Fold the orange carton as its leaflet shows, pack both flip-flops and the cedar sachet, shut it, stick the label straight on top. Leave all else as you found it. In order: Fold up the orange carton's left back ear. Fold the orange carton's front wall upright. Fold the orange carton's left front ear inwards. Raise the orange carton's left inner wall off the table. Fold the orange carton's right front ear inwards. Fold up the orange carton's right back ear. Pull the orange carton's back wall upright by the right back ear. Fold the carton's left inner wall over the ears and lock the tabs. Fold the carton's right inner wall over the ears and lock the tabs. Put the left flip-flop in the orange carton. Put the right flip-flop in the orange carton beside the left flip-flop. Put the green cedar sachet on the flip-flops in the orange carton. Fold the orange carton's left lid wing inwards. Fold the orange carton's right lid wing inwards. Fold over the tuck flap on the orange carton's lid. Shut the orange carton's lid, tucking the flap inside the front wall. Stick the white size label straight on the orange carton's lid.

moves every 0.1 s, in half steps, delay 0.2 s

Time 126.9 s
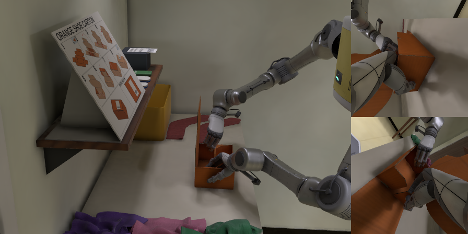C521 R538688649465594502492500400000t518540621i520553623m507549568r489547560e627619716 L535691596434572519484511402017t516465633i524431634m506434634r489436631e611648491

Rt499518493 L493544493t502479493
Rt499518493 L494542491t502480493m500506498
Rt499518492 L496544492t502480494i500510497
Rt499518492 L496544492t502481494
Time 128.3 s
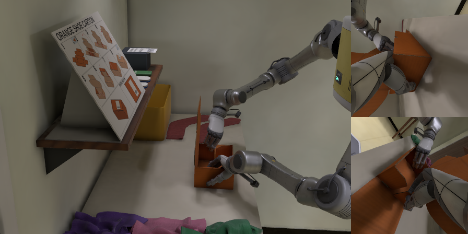C521 R538688649465594502492500400000t518539621i520553623m507549568r489547560e627619716 L535694596435574519484511402020t516467633i523430635m507432635r489435631e609648491

Rt499518493 L494500494t504467486
Rt499518493 L493492496t504468486i499517494
Rt499518493 L495488497t503469487
Rt499518493 Lt503469487
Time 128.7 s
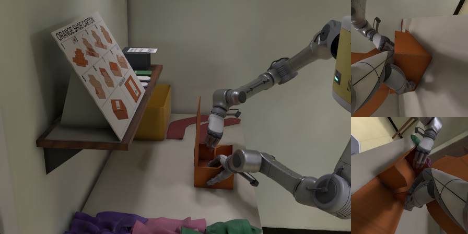C521 R538688649465594502492500400000t518540621i520553623m507549568r489547560e627619716 L534694596436574518484510402017t516465633i524431634m506433635r489435631e609648491

Rt499518493 Lt503469487i499513496m500508497
Rt499518492 Lt503469487
Rt499518492 Lt502476490i500508497m500506498
Rt499518492 Lt502479492i500506497m500505498r500503499
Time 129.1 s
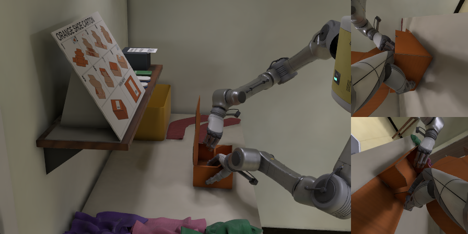C521 R538688649465594502492500400000t518540622i520553623m507549568r489547560e627619716 L533692595436575517484509402014t516465633i524434634m506435634r489436631e608647490

Rt499518493 L503498499502502501500t502479492
Rt499518493 Lt502479492i499507498
Rt499518493 Lt502479492
Rt499518492 Lt502479492
Rt499518492 L502498501t501487496i500504499m500503499r500502499
R501502498t499518492 L499496504t500498500i500501500m500501500r500501500
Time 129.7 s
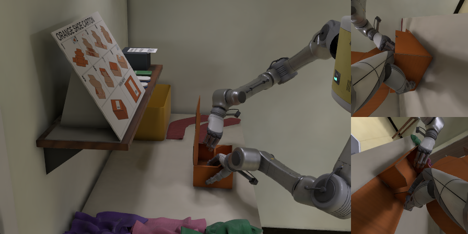C521 R538688649465594502492500400000t518540622i520553623m507549568r489547560e627619716 L533692595436575517484509402015t516465633i524434634m506435634r489436631e608647490

Rt499518493i504483489 L500494507502502501500t500501500i500499500m500499500r500499500
Rt499518493 L499494509501502498500
Rt499518493 L502496508498502492500i500498500m500498500r500498500
Rt499518492 L505498503496502481500t500498499i500498500m500498500r500498500
Rt499518492 L510498500495500472500t500499499i500495500m500496500r500495500
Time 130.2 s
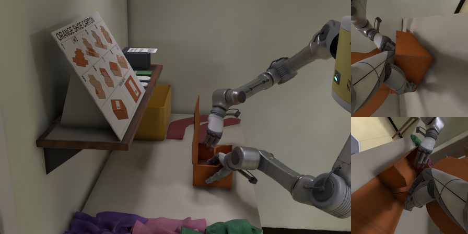C521 R538688649465594502492500400000t518539622i520553623m507549568r489547560e627619716 L533692597436575518483510402020t515470634i524433634m506434634r489435631e607646491

Rt499518492 L513498499494498467500r500496500
Rt499518492 L513500499495498465500t501497498
Rt499518492 L511500498495500465500m500499500e452466504
Rt499518492 L512504496494500467500
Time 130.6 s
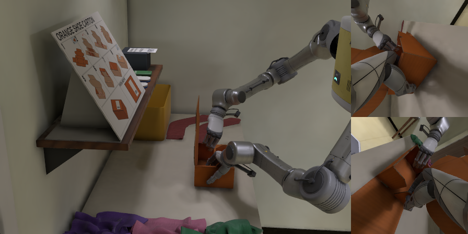C521 R538688649466594502492500400000t518539622i520553623m507549567r489547560e627619716 L536692597453587515486509401028t515473634i524427634m506430635r489430631e596639491

Rt499518492 L511508498492500468500t500500501i501496501m500499501r500496500
Rt499518492 L509512497492498468500t500498500i500499500m500501500r500499500
Rt499518492 L508514498493498471500t500494500i500503500m500502500r500502500
Rt499518492 L507514497496500478500t500490498i499506499m500503499
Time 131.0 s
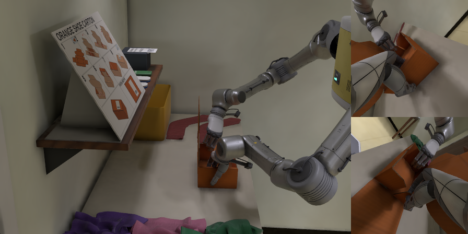C521 R538688649466594502492500400000t518539621i520553623m507549567r489547560e627619716 L538694597472595511488508401028t515471633i524426634m506429635r489429631e590635492

Rt499518492 L504508498498500489500t500493499i500504500
Rt499518492 Lt500495499m500502500r500502500
Rt499518492 Lt499498500i500500501
Rt499518492 Lt499499500i500499500m500501500
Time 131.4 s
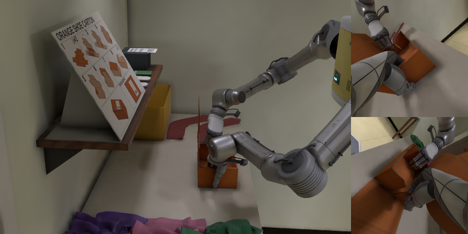C521 R538688649466594502493500400000t518539621i520553623m507549567r489547560e627619716 L540696597487599507489506401023t516468633i524428634m506430635r489431631e585632494

Rt499518492 L502502497t500494499i500502499m500503499
Rt499518492 L502502494t501482495i499509497m500506498
Rt499518492 L501502491t503470489i499515495m500509497r500504499
Rt499518492 L503502492500500500500t503470488i498516495m500510496
Rt499518492 Lt502471488i498516495m500511496r500505499
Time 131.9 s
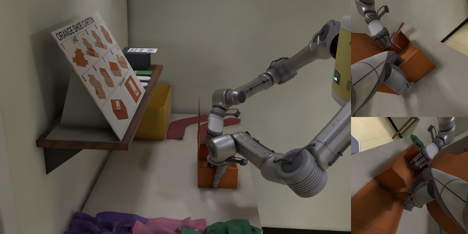C521 R538688649466594502493500400000t518539621i520553623m507549567r489547560e627619716 L540696596487599507489506401021t516467633i524429634m506431635r489432631e585632494

Rt499518492 Lt502474489r500504499
Rt499518492 L500498500t501476490i499513496m499508498
Rt499518492 L500496500t500478491m499507499r500502500
Rt499518493 Lt500478490i499512496m499508498
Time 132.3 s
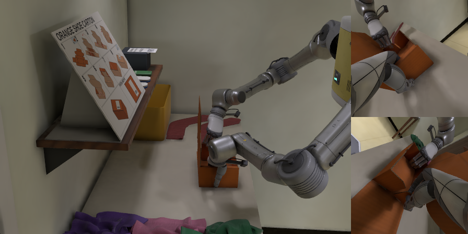C521 R538688649466594502492500400000t518539621i520553623m507549567r489547560e627619716 L540697595487599507489505401004t518457631i523437633m507437633r489437630e585632493

Rt498518493 Lt500476489i499513495m500509497
Rt498518492 L499498497t500475489i499514495m500510496r500503499
Rt498518492 L499498494t500475489
Rt498518492 L500498493t500475488i498514495
Rt498518493 Lt500475488
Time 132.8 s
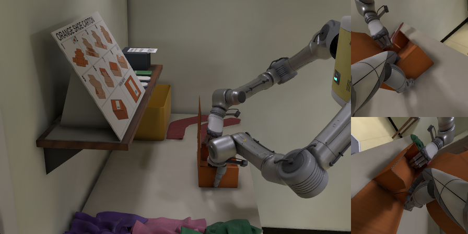C521 R538688649465594502492500400000t518539621i520553623m507549567r489547560e627619716 L540697595487599507489506401004t517457632i525437633m507438634r489438630e585631493

Rt498518493 Lt499475488
Rt498518493 Lt499474488i498515494m499511496r500503499
R503502499t498518492 Lt499474488
Rt498518492 L501498498499498504500t499484494i499509497m500506498r500502499
Rt498518492 L503496499502496516500t500497499i500501499m500501499r500500499
Rt498518493 L505494503505492525500t500500499i500499500m500499500r500499500
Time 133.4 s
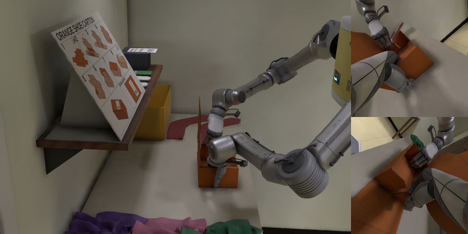C521 R538688649466594502493500400000t518539621i520553623m507549567r489547560e627619716 L540696595487599507489506401004t517458632i524438634m506438635r489438630e585631493

Rt498518493 L507490504506490531500t500500499i500499500m500499499r500499500
Rt498518492 L506490506505490535500i500499500m500499499r500499500
Rt498518492 L504490505505492535500t500499499i500498500r500499500
Rt498518492 L502492504507496536500t500498499i500499500m500499500
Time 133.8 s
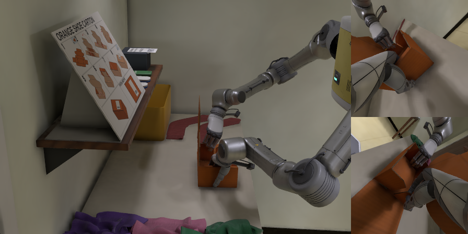C521 R538688649466594502493500400000t518539622i520553623m507549567r489547560e627619716 L539695595469595508494507400009t517461632i524437634m506437635r489437630e592637491

Rt498518492 L499494502506500538500t501496499i500501500
Rt498518492 L500496500504502537500i500502500
Rt498518492 L500496500504502534500t501494499i500502500
Rt498518492 L502498501504502529500
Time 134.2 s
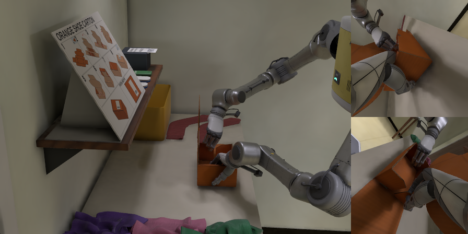C521 R538688649466594502492500400000t518539621i520553623m507549567r489547560e627619716 L538694596447584511494509401011t516463632i524436634m506436634r489436630e605646491

Rt498518492 L502502501t501493498
Rt498518492 L502506501
Rt498518492 L502512501501500503500t501492497
Rt498518492 L502516501
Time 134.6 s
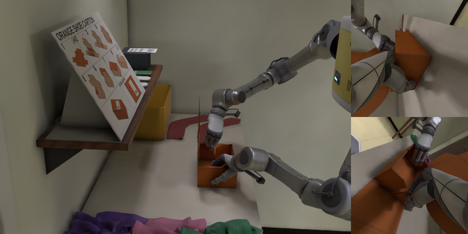C521 R538688649466594502492500400000t518539621i520553623m507549567r489547560e627619716 L538693596435575513492510401010t517462633i524438634m506436634r489436630e614651492

Rt498518492 L502522501t502491497
Rt498518492 L501526498
Rt498518492 L501530498t502490497
Rt498518492 L499534497t502489496
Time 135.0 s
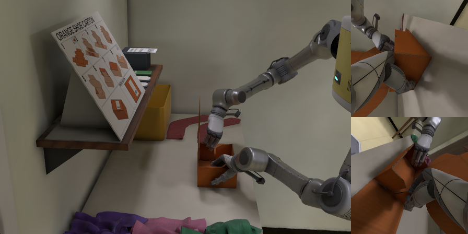C521 R538688649465594502492500400000t518539621i520553623m507549567r489547560e627619716 L538694596435575513493510401010t517462632i524438634m506436634r489436630e614651493

Rt498519492 L499536497t502488496
Rt498519492 L499538497t503487495
Rt498519492 Lt503486495
Rt498519492 Lt503485495
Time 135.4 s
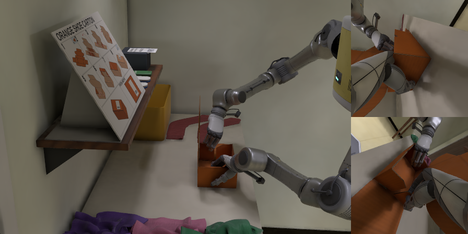C521 R538688649465594503492500400000t518539622i520553623m507549567r489547560e627619716 L538695596437577513493510401010t517463632i524438634m506436634r489436630e613650493

Rt498519492 L498536496t503484494
Rt498519492 Lt503483494
Rt498511496i502490494 L498532496t500500501i501498502m500500501r500500501
R499500497t500502499i501498499 L495524497500502514500t499503502i501500502m500503501r500503501
R499498497t500499500i500501500 L494516498500504514500t499504502i501502501
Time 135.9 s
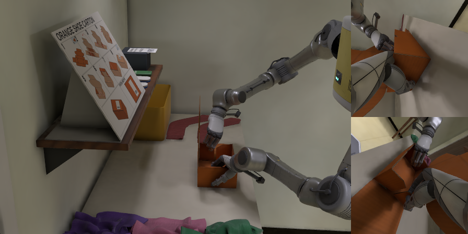C521 R538688649465594503492500400000t518539622i520553623m507549567r489547560e627619716 L538695596439578512493510401010t517463632i524438634m506436634r489436630e612650493

R498496499 L492510497i500505500m500504500r500505500
R503488499t500499500 L493502496501502513500i500506500m500505500r500505500
R506478499t500499500i500501500 L493496496502502511500i500506500m500505500r500505500
R511466498t499496500i499504501 L494492498i500505500m500505500r500501500
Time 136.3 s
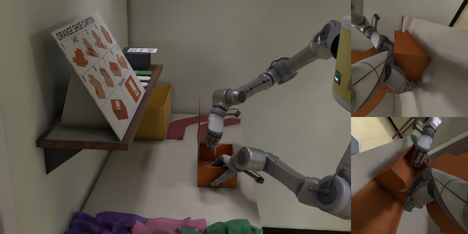C521 R538688649466594502492500400000t518537622i520554623m507549567r489547560e627619716 L538695597438577513491510401012t516467634i525439636m506439635r489439631e611649492

R517456497t498491500i498511500m500500502r500498504 L497492498t501492498i499504498m500501499r500502499
R521450497t498489500i498515500m500498508r500499505 Lt502481495i498508496m500503498r500503499
R521454497t498489500i498515499m500499505r500499506 Lt503471489i497512493m500505496r500504499
R517464497t499494500i499509500m499498508r500499506 Lt503471489i497514493m500507496r500504498
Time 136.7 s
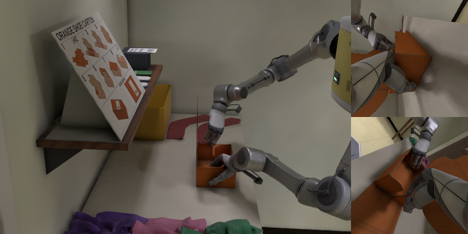C521 R539682649466594502493500400004t517533622i519559624m507549568r489546561e628616719 L536693596435575515490510401007t516467634i525444636m506443636r489442631e611649492

R507480497m499500506r500499505 Lt503472489i497515493m499508496r500506497
Rt500501500r500498504 L501500498t503472489
Rt500502500m500501503 Lt503472489r500504498
Rt501503500 Lt502472489
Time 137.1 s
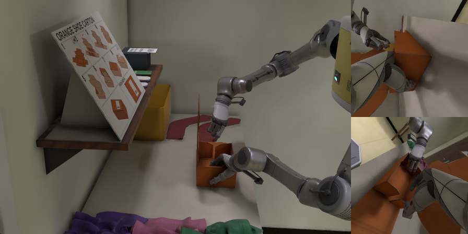C521 R542675649466594502493500400020t515523622i518573623m507546577r489545569e630612722 L537693596434574514490510401004t516464634i523444635m507443635r488443631e612649492

Lt502472489
R504498498t501503500 Lt502472489
R505498496 Lt502473489
Lt502473489
